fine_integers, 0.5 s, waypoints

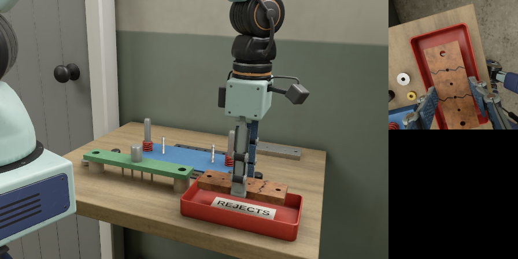R 371 -212 76, 0 -1 -100, -95 -31 0, 55. Base. Camera -134 -499 355, 74 59 -31, 63 -77 3
37054,-21170,7642,25428,-18386,57,5545,0,0,0

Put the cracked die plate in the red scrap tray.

37195,-21087,4922,25352,-18446,112,4563,-32,-1,0
